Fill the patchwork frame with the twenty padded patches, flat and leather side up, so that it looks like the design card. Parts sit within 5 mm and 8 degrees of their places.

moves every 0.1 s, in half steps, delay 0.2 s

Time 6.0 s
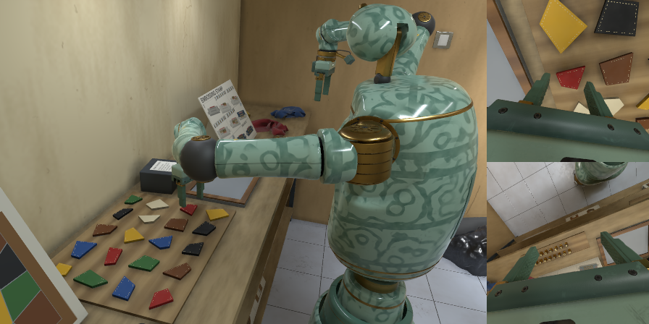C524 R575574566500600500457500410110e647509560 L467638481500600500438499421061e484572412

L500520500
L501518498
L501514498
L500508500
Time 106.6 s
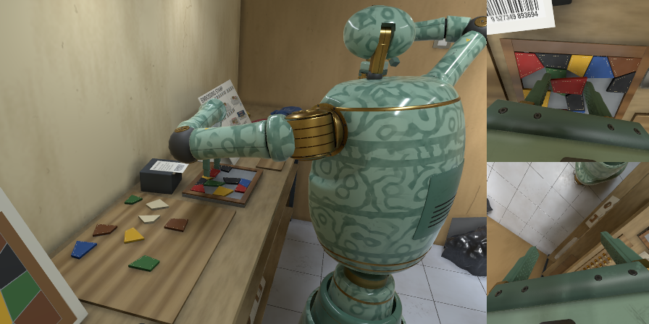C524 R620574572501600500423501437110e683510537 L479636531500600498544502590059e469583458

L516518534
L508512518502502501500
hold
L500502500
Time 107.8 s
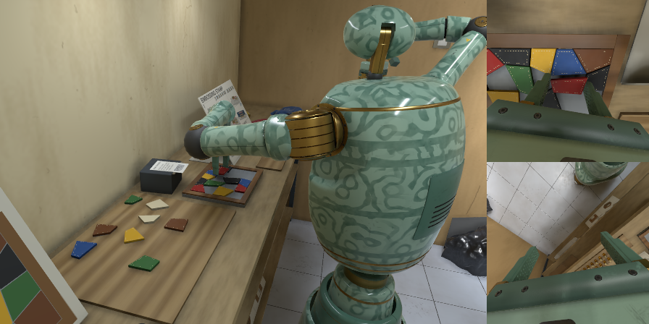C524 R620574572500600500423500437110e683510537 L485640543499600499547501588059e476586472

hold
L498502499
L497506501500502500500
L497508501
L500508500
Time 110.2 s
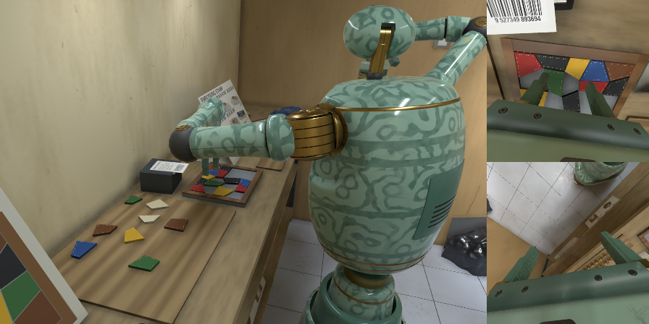C524 R620574572500600500423500437110e683510537 L475634527499600500535501594067e469582459

L432500382498470499495
L432500382498470499500
L431500383500472500495
L433500384500472500500
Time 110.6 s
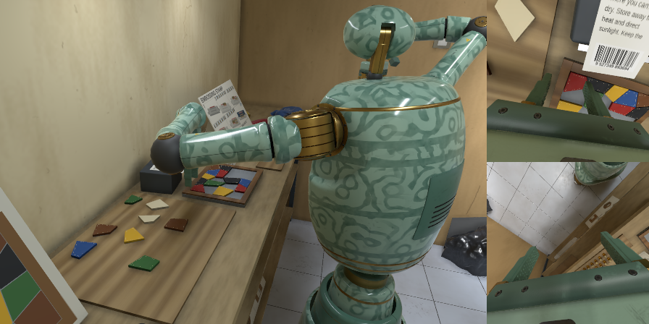C524 R620574572500600500423500437110e683510537 L462634504500600499515501599056e463580435

L435502385498472499495
L439504394498472499500
L445510404498476499500
L457514424500482500500
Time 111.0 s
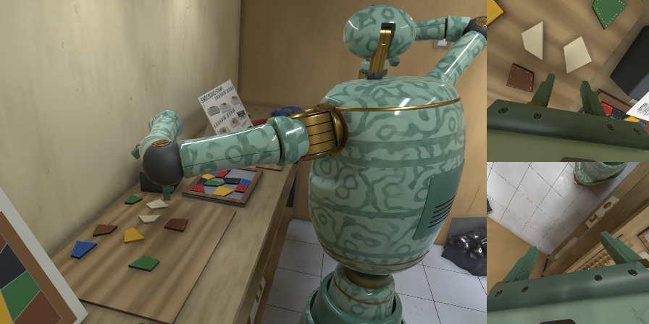C524 R620574572500600500423500437110e683510537 L448634480500600500494500600046e465576413

L467514444499486502500
L480512465499490502500
L490510481
hold
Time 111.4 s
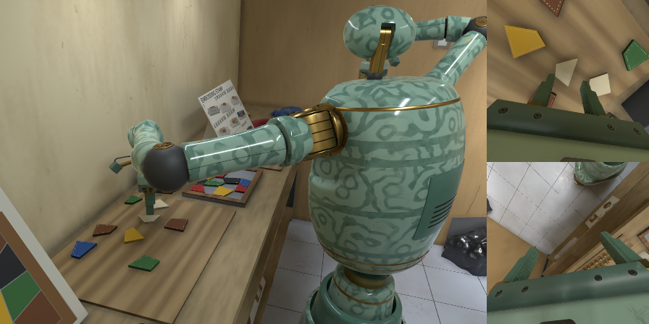C524 R620574572500600500423500437110e683510537 L440637465500600499481501598046e468572401

hold
hold
L500512500
L498524499
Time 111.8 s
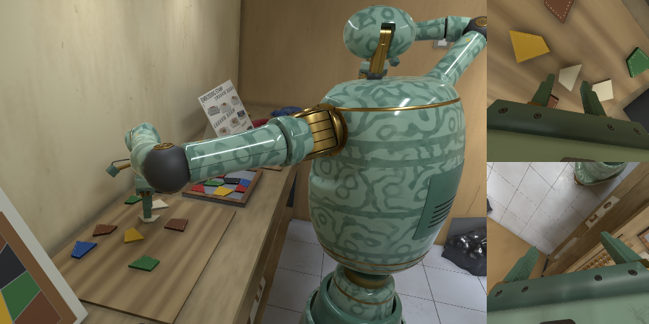C524 R620574572500600500423500437110e683510537 L439638464500600499480501598046e469572400

L499528497
L500522500500498500500
L502514501
L502506501500500500495
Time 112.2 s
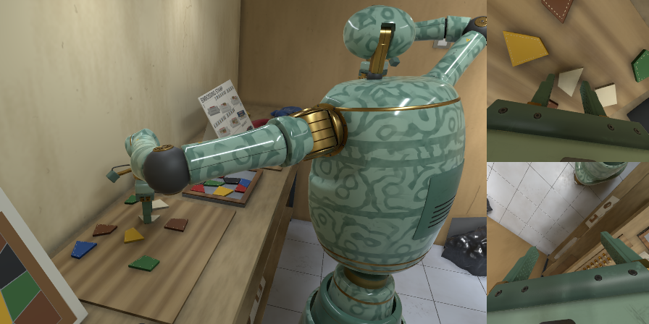C524 R620574572500600500423500437110e683510537 L438643464500600499480501598046e469573400

hold
L500498500500500500495
hold
L500498500500500500495
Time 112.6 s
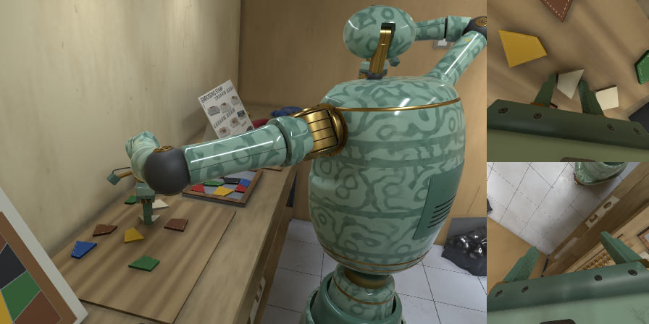C524 R620574572500600500423500437110e683510537 L439644464500600499480501598036e469574401

hold
hold
L501490498500500500495
L502478501500498500500
L509468514500484500500
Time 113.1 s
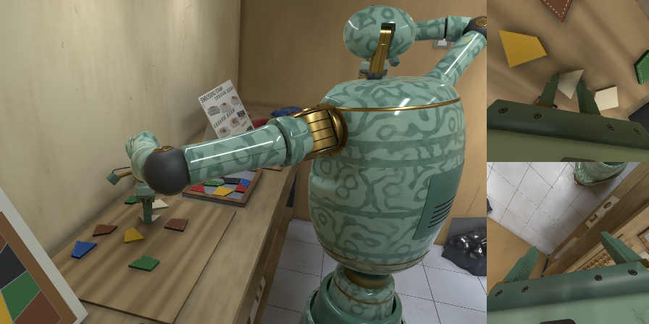C524 R620574572500600500423500437110e683510537 L439644464500600499480501598034e469574401

L519468528500466500500
L534470550500442500500
L546476563500424500500e485500540
L554484577500410500500e482502554
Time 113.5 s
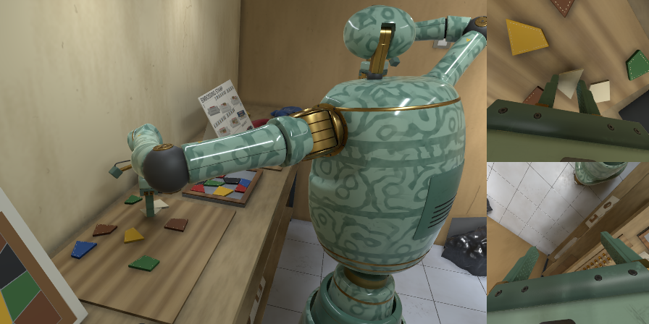C524 R620574572500600500423501437110e683510537 L440638467500600499468501595033e468573402

L556492582500404500500
L557496583501402498500
L559498584501400498500
L557498583500398500500
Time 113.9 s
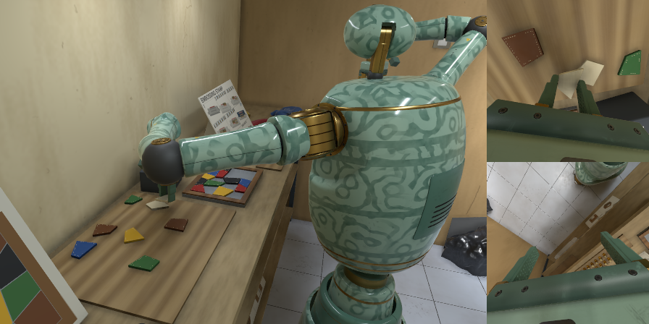C524 R620574572501600500423501437110e683510537 L450635482500600499420500560033e465574412

L557498585500398500500
L558498586502398501500
L559500584502400501500
L558500581500400500500
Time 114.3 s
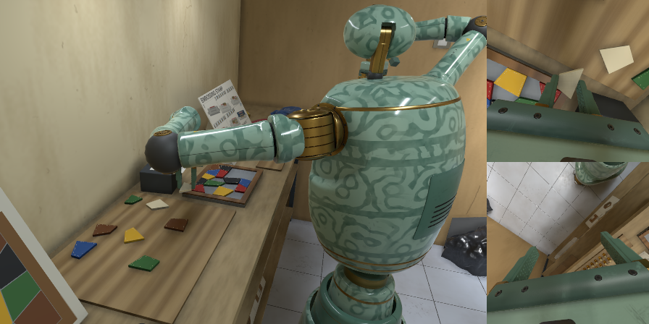C524 R620574572501600500423501437110e683510537 L462635499500600499400500491033e462575429

L558500581501400498500
L554504577502406501500
L547510569502418501500
L537516554502434501500
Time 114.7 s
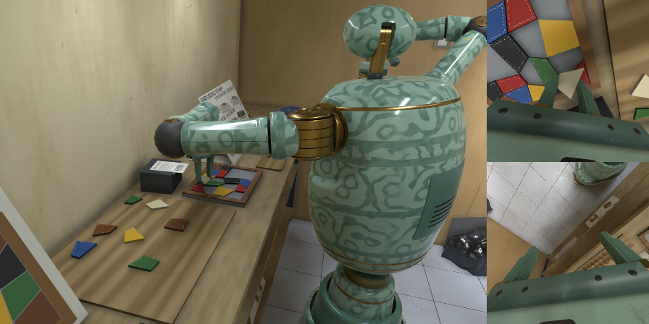C524 R620574572501600500423501437110e683510537 L474635517500600499431499427033e464574447

L528518540503450499500
L517516523501470498500
L509512512500484500500
L504506505
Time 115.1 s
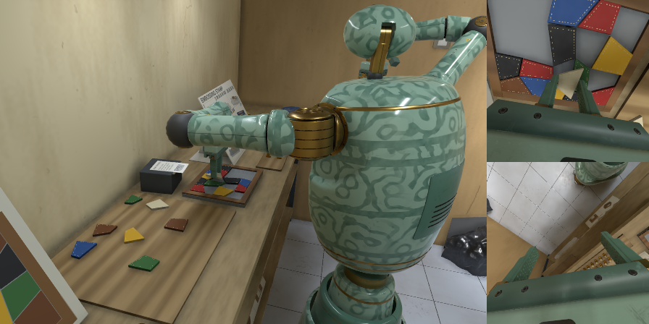C524 R620574572501600500423501437110e683510537 L482638529500600499474499403033e468573460

hold
hold
hold
L501502498
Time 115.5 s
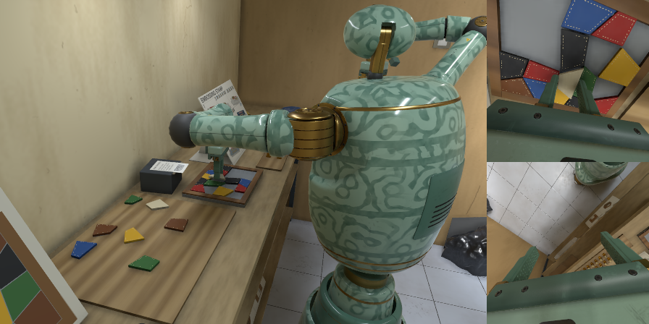C524 R620574572500600500423500437110e683510537 L483640531500600499481499402033e468574462

L501504498500498500500
L501508498
L500508500
L500506500
L501502498500500500510
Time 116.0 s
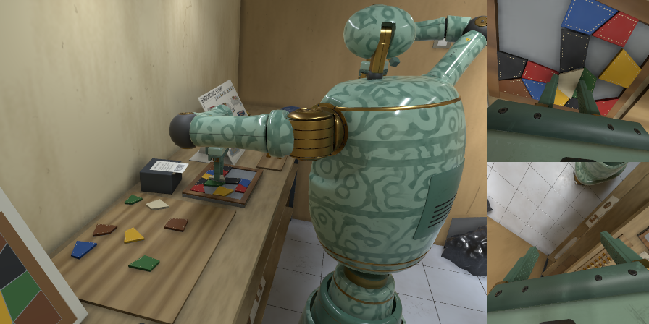C524 R620574572500600500423500437110e683510537 L484641531500600499482499402033e469574462

L501502498500500500508
hold
hold
L500498500
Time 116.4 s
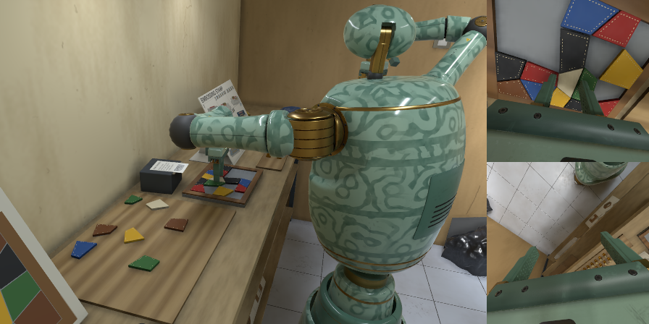C524 R620574572500600500423500437110e683510537 L483642531500600499482499402041e469575462

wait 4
L501488498
L498478495
L485472481
L472472460
L452474433500498500500
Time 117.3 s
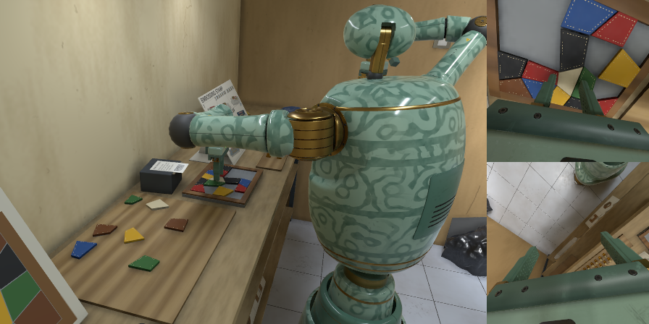C524 R620574572500600500423500437110e683510537 L483640531500600499482499402041e468574462

L435478410
L423486395500498500500
L417492385500498500530
L416498382500496500500
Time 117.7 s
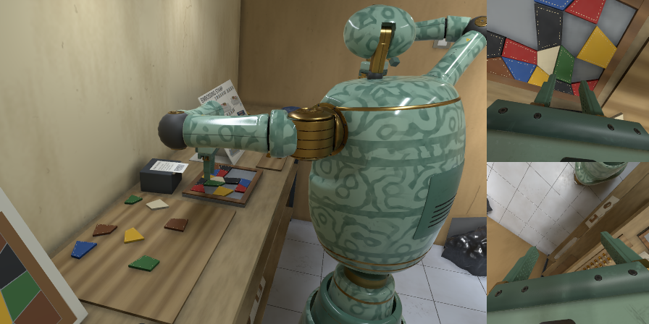C524 R620574572500600500423500437110e683510537 L474635518500600499483499401041e464570448

L416500382
L416500382
L414500381497498501500
L415500384497496501500
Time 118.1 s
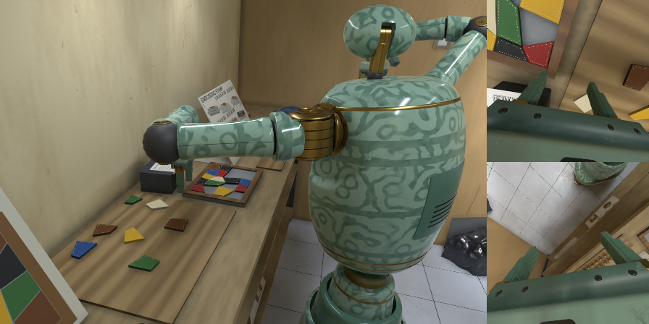C524 R620574572500600500423500437110e683510537 L457634494500600500485500401071e462569423

L416500382
L414500381500498500500
L418500383500498500500
L418500383499496502500
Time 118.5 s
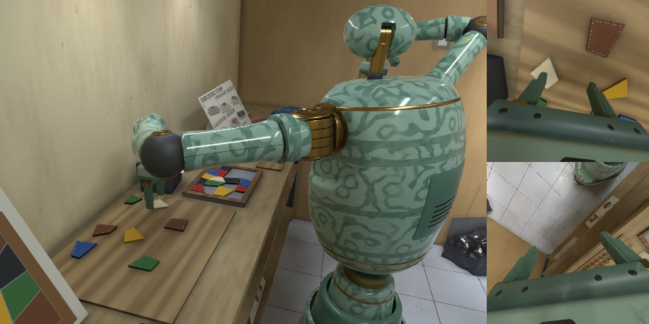C524 R620574572500600500423500437110e683510537 L440634469500600500486500401071e467568404

L417500385
L424504393
L430510403498498499500
L445514425
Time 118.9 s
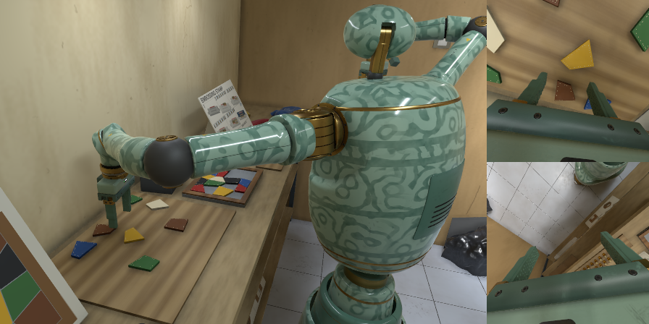C524 R620574572500600500423500437110e683510537 L423634445500600500488500401071e471566394

L460516444499498502500
L477512467
L488508484
L494504494
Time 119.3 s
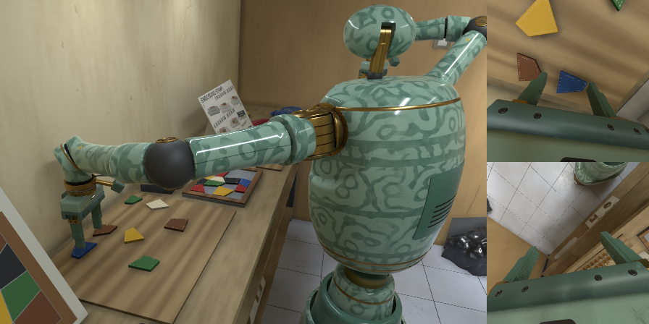C524 R620574572500600500423500437110e683510537 L411637428501600500489500401071e472567394

hold
L500500500
hold
hold
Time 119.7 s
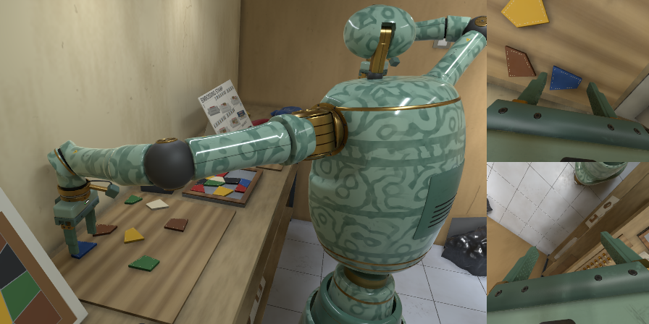C524 R620574572500600500423500437110e683510537 L409638426500600500489500401071e471567394

hold
L502500501
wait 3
L500512500
L500524500
L501528498
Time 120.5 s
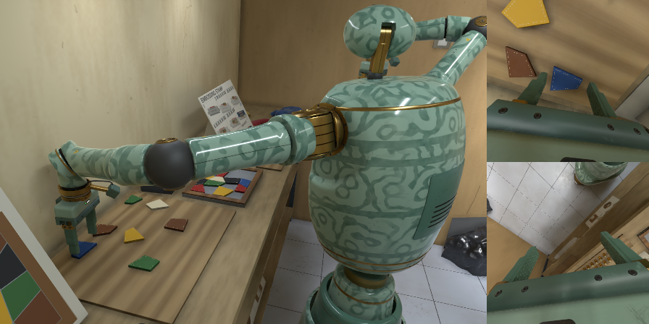C524 R620574572500600500423500437110e683510537 L409638426500600500489500401071e471567394

L500522500
L502514501
L502506501500500500495
hold
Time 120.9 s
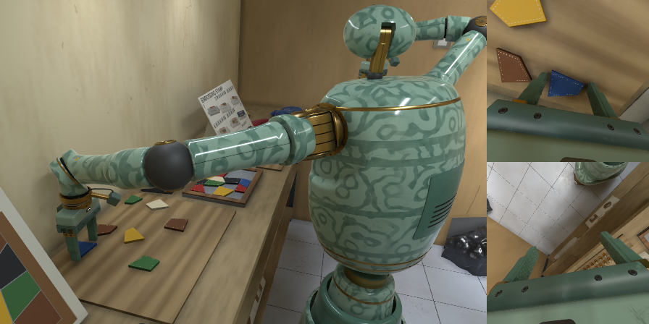C524 R620574572500600500423500437110e683510537 L409644426500600500490500401071e471569395

L500500500500500500495
hold
L500498500500500500495
hold
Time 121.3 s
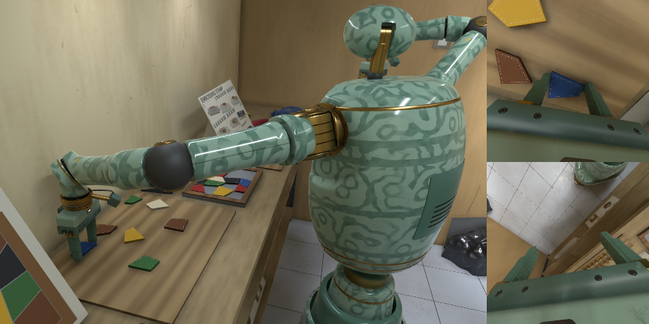C524 R620574572500600500423500437110e683510537 L409644426500600500489500401061e471569395

hold
L501488498500500500495
L504478502
L516470517
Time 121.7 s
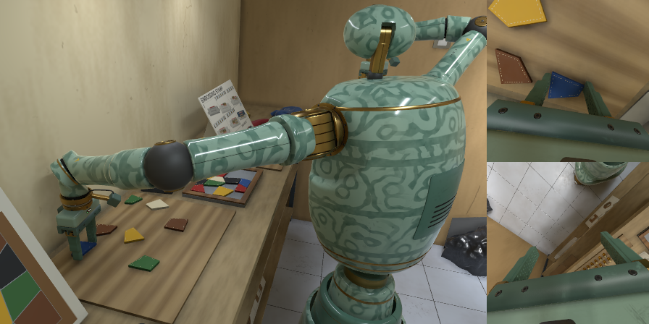C524 R620574572500600500423500437110e683510537 L409644426500600500489500401058e471569396

L530468537500498500505
L552470560
L570474581
L585484596
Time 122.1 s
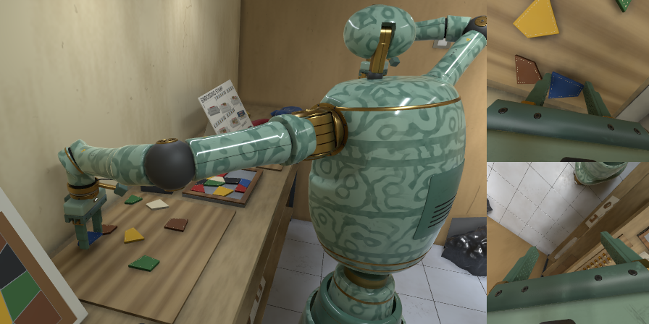C524 R620574572501600500423501437110e683510537 L413638431500600499490499400057e472567393

L590492603
L594498608501498498500e483498527
L594498608e479500539
L594498608
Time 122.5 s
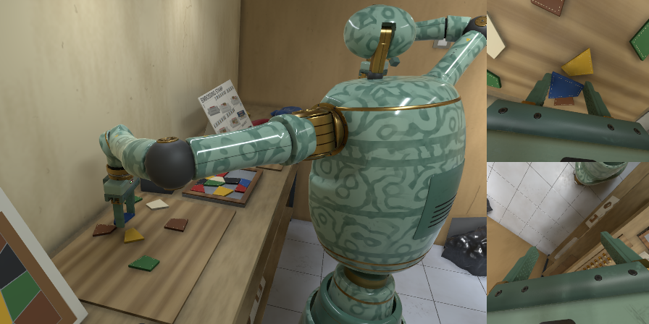C524 R620574572501600500423501437110e683510537 L430635451499600499491499400057e472567393

L594500608
L594500608501498498500
L594500608
L594500608
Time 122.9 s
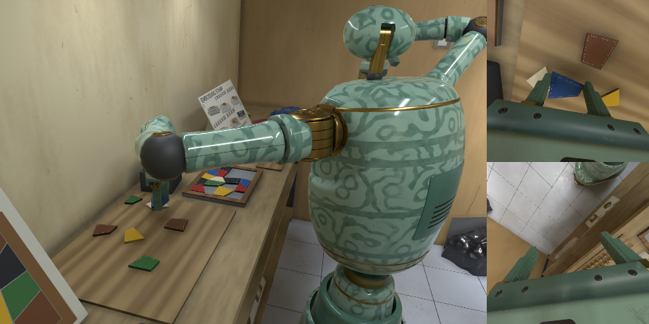C524 R620574572501600500423501437110e683510537 L449635474500600499492499400057e467568403

L592500604
L588506598
L578512587
L561516569503498499500
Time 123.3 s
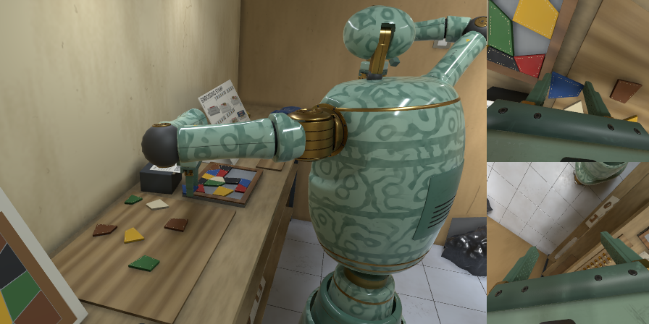C524 R620574572501600500423501437110e683510537 L468635496500600499492499400057e462570423

L545518551
L529516531
L517512516500500500500
hold
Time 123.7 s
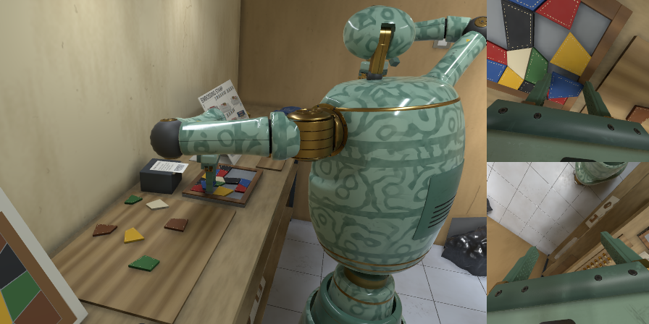C524 R620574572501600500423501437110e683510537 L480639509500600499493499400057e462572440

hold
hold
L500500500
hold
L500502500500502500500
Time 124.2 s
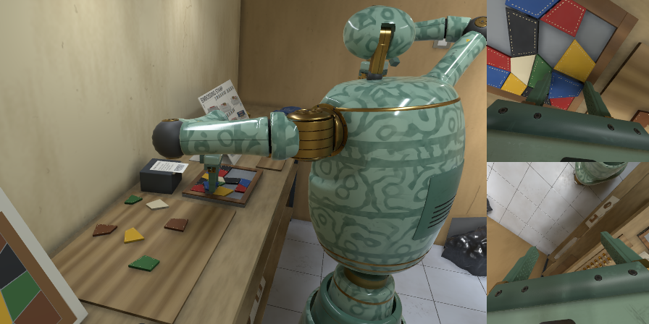C524 R620574572500600500423500437110e683510537 L481640510500600499493499400057e463573443

L500504500
L502508501
L502508501
L500506500
L501504498500500500510
